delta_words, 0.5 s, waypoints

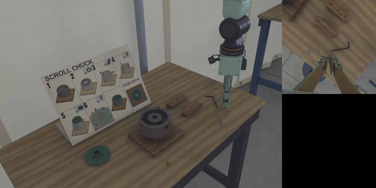R 316 690 927, 0 100 0, 31 0 95, 7. Camera 1597, -5 56 83, 100 8 0

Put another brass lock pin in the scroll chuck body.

R left 153 up 78 near 106 ccw 17 close 7
